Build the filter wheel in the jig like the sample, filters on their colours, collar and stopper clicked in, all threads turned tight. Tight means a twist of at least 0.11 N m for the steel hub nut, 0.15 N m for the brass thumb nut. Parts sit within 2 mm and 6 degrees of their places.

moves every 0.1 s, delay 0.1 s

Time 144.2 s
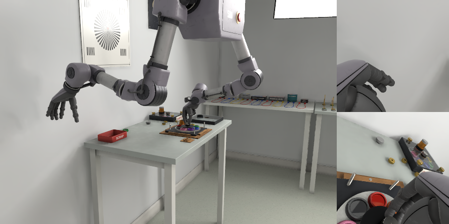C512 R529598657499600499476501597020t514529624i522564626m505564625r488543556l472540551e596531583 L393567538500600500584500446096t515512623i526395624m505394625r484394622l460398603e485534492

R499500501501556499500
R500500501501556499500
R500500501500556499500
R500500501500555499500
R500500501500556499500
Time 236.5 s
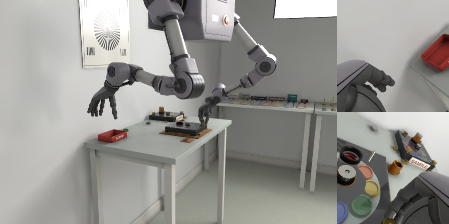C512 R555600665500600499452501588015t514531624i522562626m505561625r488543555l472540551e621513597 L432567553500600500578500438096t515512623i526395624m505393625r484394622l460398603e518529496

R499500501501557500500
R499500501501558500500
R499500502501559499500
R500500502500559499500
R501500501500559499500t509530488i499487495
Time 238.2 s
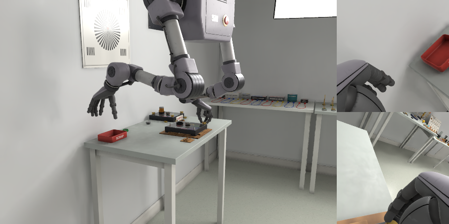C512 R554599666500600500595499531013t520534623i521557624m505566626r488543555l472540551e581534597 L431567553500600500578500438096t515512623i526395624m505393625r484394622l460398603e518529496

Rt499495500i501506500m500505499r500500501l500500501
Rt497490500i501512501m500506499r500499505l500499504
Rt495489500i501513501m500503499l501497505
Rt496494501r500499505l501498506
Rt498499501i500502501m500499500r500499505
Rm500499500r500499505l500500503
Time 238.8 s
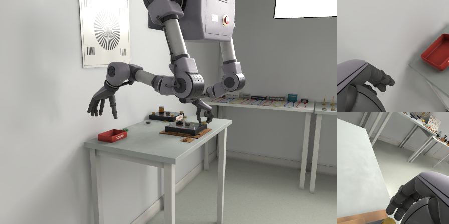C512 R555600665501600500595499531034t515523624i523571625m505571625r488542561l473538556e581534597 L432567553500600500578500438096t515512623i526395624m505393625r484394622l460398603e518529496

R500500500500499500500i500498500
R500500500500497500500r500499502
R500499500500493501500
R500499500500488501500
R500499500500475500500
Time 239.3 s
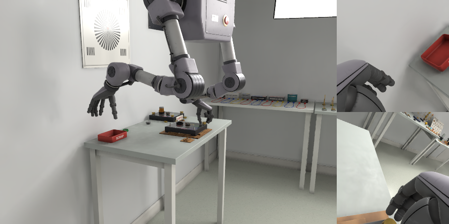C512 R554599666500600500594500535031t515524625i523570625m505570625r489540566l473538559e582533596 L431567553500600500578500438096t515512623i526395624m505393625r484394622l460398603e518529496

R500499500500457500500
R500500499500444500500
R500501499501441500500
R499501499501454501500
R500500499501479501500
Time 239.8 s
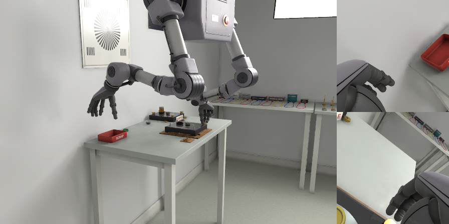C512 R554599665501600500534500594031t515524625i523570625m505570625r489540566l473538559e600524585 L432567553500600500578500438096t515512623i526395624m505393625r484394622l460398603e518529496

R499500500500494501500
hold
hold
Rt500501500i500501500
Rt500505500i500497500m500496500
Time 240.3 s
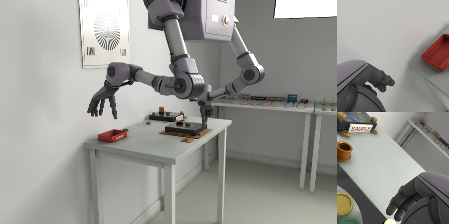C512 R554599665500600500524500597031t515524625i523570625m505570625r489540566l473538559e601524585 L432567553500600500578500438096t515512623i526395624m505393625r484394622l460398603e518529496

Rt500506500i500496500m500495500
Rt500506500m500495500
Rt500505500i500496500m500495500
Rt500500499i500496500m500495500
Ri500496500m500495500
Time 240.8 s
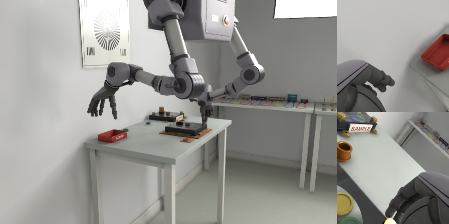C512 R554599665500600500524500597020t515529625i522565625m505564626r489540566l473538559e601524585 L432567553500600500578500438096t515512623i526395624m505393625r484394622l460398603e518529496

Ri500496500m500500499
Ri500496500m500501499
Ri500495500
Rt501506499i500498499m500495499
Rt501515496i500494497m500491497r500500497l500500498
Rt501513497i500495498m500493498
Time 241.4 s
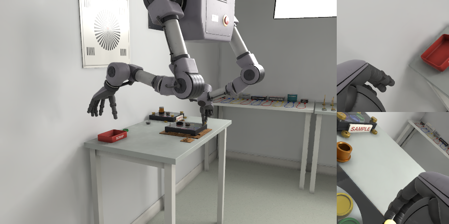C512 R554599665500600500524500597019t515528624i522560626m505563625r489540566l473538559e601524585 L432567553500600500578500438096t515512623i526395624m505393625r484394622l460398603e518529496

R500500500500512500500t501515496i499494498m500493497r500500497l500500498
R501500500500530500500t502517495i499492498m500491497r500500497l500500498
R501500500500542500500t502518494i499491497m500491496r500500497l500500498
R501500500500545499500t505520494m500490496r500500497l500500498
R501500500500545499500t507522492i499489496m500489495r500501497l500500498
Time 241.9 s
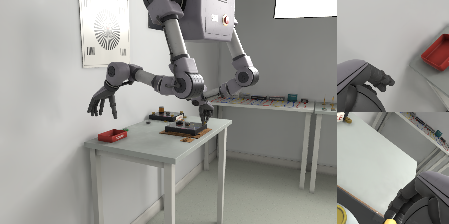C512 R554599665499600500558500582016t512530624i522560625m505562625r489540561l473538556e593528587 L431567553500600500578500438096t515512623i526395624m505393625r484394622l460398603e518529496

R501500500500547499500t508525491i499488496m500488495l500501498
R502500499499535499500t506525490m500485493r500501498l500501498
R502500498499516499500i499491496r500501498l500501498
Rm500483492l500501498
hold
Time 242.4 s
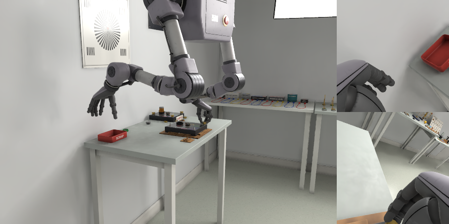C512 R554599666500600501595500531014t512531623i521557624m505564626r488541557l473539552e581534597 L431567553500600500578500438096t515512623i526395624m505393625r484394622l460398603e518529496

Rt508524491i499493497r500501499l500501499
Rt504512497i500497499m500492497
Rt499500500i500500501m500500501r500500501l500499501
Rt500499500i500501500m500501500r500499501l500499501
hold
Rt501500499i500501499m500500499
Rt500499500i500501500m500501500
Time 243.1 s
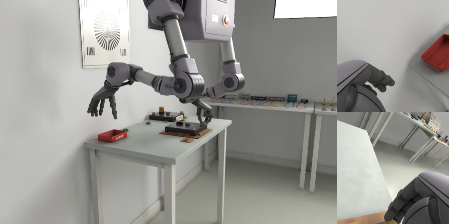C512 R554599666500600501595500531019t511529624i522559624m505566626r488542557l472539552e581534597 L431567553500600500578500438096t515512623i526395624m505393625r484394622l460398603e518529496

Rt500495500i501506500m500505500r500500501l500500501
Rt502493500i501511500m500506499r500499504l500499504
Rt503495500i501512500m500504499r500499505l500499505
Rt502498501i501506501r500499506l500499505
R500495501t501500501i500501501r500499505
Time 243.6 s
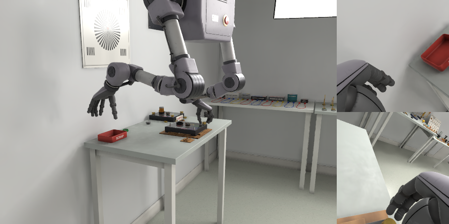C512 R555600665500600500595499531035t514522624i523572625m505571625r489540562l473538557e581534596 L432567553500600500578500438096t515512623i526395624m505393625r484394622l460398603e518529496

R500489500l500500502
R500485500r500500502
R500486500t501500500l500500501
R500491500
R500496500
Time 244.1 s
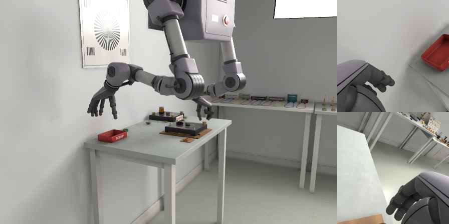C512 R555594666500600500595500531034t515522625i523571625m505571625r489540566l473538559e582533596 L432567553500600500578500438096t515512623i526395624m505393625r484394622l460398603e518529496

hold
hold
R500499500 L500499500
R500494500e501494501 L500494500e500494500
R500488500e501487501 L500487500e500487500
R500484500e500483501 L500484500e500483501
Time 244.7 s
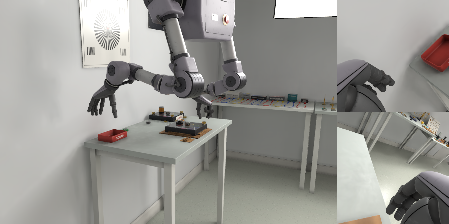C512 R555591665500600500595500531034t515522625i523571625m505571625r489540566l473538559e582533596 L432565553500600500578500438096t515512623i526395624m505393625r484394622l460398603e518528496

R500487500e500486501 L500487500e500486501
hold
hold
hold
R500499500
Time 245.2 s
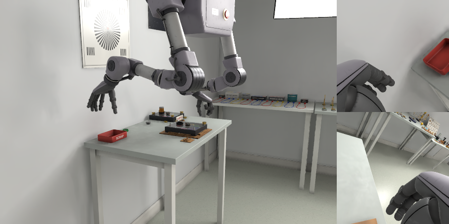C512 R555587666500600500595500531034t515522625i523571625m505571625r489540566l473538559e582527596 L432561553500600500578500438096t515512623i526395624m505393625r484394622l460398603e518523496

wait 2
B497498505
B493494513
B488489523
B483485532
B479481540
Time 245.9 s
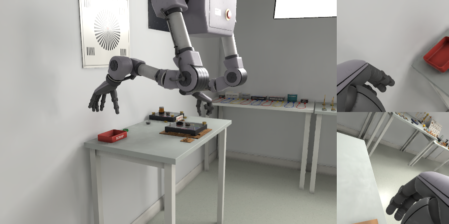C512 R554587666500600500594499534034t515522625i523571625m505571625r489540566l473538559e585527598 L435561549500600500580500441096t515512623i526395624m505393625r484394622l460398603e524523495

B475478548
B471474556
B467470563
B465467567
B463465572
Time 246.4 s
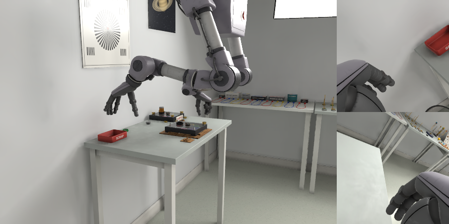C512 R553587670501600500586499551034t515522625i523571625m505571625r489540566l473538559e595527608 L458561533500600500590500457096t515512623i526395624m505393625r484394622l460398603e555523496

B461463577
B459461582
B458460582
B457459584
B457459584
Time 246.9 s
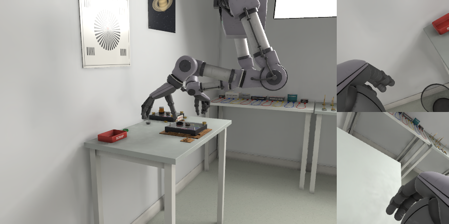C512 R549587675501600501568499573034t515522625i523571625m505571625r489540566l473538559e608527627 L497561516500600500599500484096t515512623i526395624m505393625r484394622l460398603e601523508

B458460583
B460461581
B461462578
B463465573
B465467568
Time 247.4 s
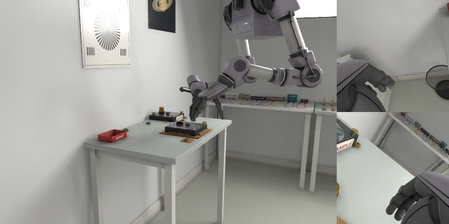C512 R545587679500600501542499591034t515522625i523571625m505571625r489540566l473538559e614527651 L542561512500600500599500514096t515512623i526395624m505393625r484394622l460398603e643523536

B467469564
B470473557
B474477550
B479481542
B482484534
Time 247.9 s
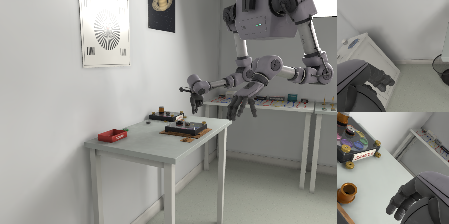C512 R540587681500600501521499598034t515522625i523571625m505571625r489540566l473538559e614527670 L575561518500600500593500536096t515512623i526395624m505393625r484394622l460398603e669523564

B487489525
B492493515
B497497507
hold
hold
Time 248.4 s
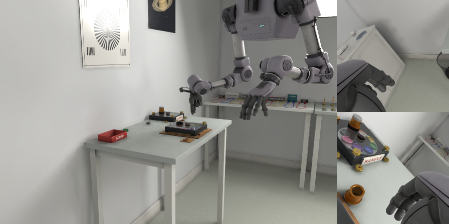C512 R538587681500600501513499599034t515522625i523571625m505571625r489540566l473538559e613527676 L587561522500600500590500544096t515512623i526395624m505393625r484394622l460398603e676523575

hold
hold
hold
hold
R497496502500497500500
R493492506500493500500
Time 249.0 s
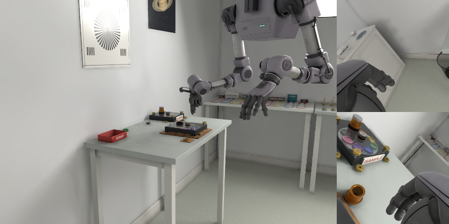C512 R538587681500600501513499599034t515522625i523571625m505571625r489540566l473538559e613527676 L587561522500600500590500544096t515512623i526395624m505393625r484394622l460398603e676523575

R482495517500482500500
R471503528500470500500
R462508536500462500500
R458511539500457500500
R457513539500457501500
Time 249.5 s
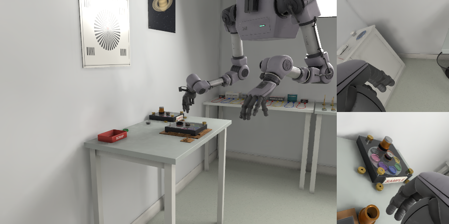C512 R527587692500600501473500596034t515522625i523571625m505571625r489540566l473538559e610524692 L587561522500600500590500544096t515512623i526395624m505393625r484394622l460398603e676523575

R457516540500456501500
R458517539500457500500
R458519538499457500500
R461520535499460501500
R468518530499467501500
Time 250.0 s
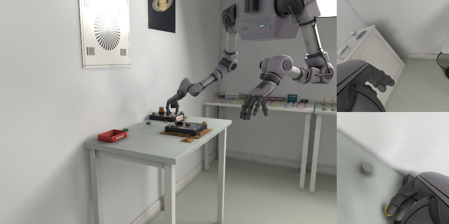C512 R505596712501600501413501548034t515522625i523571625m505571625r489540566l473538559e598512718 L587561522500600500590500544096t515512623i526395624m505393625r484394622l460398603e676523575

R479516520500478501500
R486513512500488502500
R494508505500495501500
R499503502
hold
